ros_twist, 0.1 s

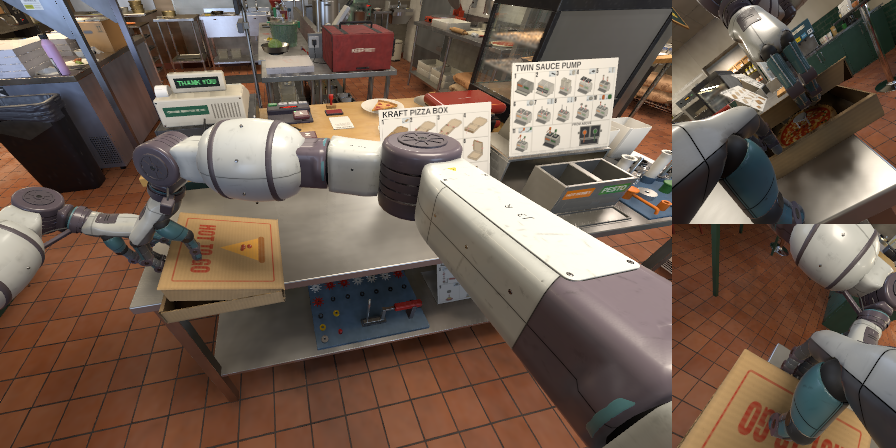R 675 253 113, -1 -24 -97, 2 97 -24, 49, tips 22 25 153, 34 94 155, 9 95 154. L 772 354 45, 2 -35 -94, -2 94 -35, 54, tips 21 -7 153, 21 -109 154, 8 -54 93. Base. Head -11 42. Camera 184 -17 610, 72 -15 -67, -20 -98 0

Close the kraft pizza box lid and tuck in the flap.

right_twist: {linear: {x: 0.001, y: 0.009, z: -0.098}, angular: {x: -0.17, y: -0.03, z: 0.01}}
right_gripper: {position: 0.033}
right_thumb: {thumb_x: 0.000, thumb_y: 0.000, thumb_z: 0.000}
right_index: {index_x: 0.000, index_y: 0.000, index_z: 0.000}
right_middle: {middle_x: 0.000, middle_y: 0.000, middle_z: 0.000}
left_twist: {linear: {x: 0.000, y: 0.000, z: 0.000}, angular: {x: 0.00, y: 0.00, z: 0.00}}
left_gripper: {position: 0.039}
left_thumb: {thumb_x: 0.000, thumb_y: 0.000, thumb_z: 0.000}
left_index: {index_x: 0.000, index_y: 0.000, index_z: 0.000}
left_middle: {middle_x: 0.000, middle_y: 0.000, middle_z: 0.000}
cmd_vel: {linear: {x: 0.000, y: 0.000}, angular: {z: 0.00}}
head: {pan: 0.00, tilt: 0.00}
